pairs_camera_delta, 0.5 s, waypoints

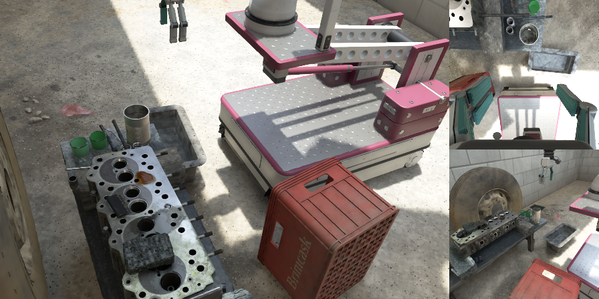R -150 -331 1169, -9 75 65, -43 -62 66, 102. Camera 1263, 7 -75 -66

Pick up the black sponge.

position x=+3 y=+88 z=-81 rotation rx=-2.8 ry=-2.5 rz=+4.5 grip=-2
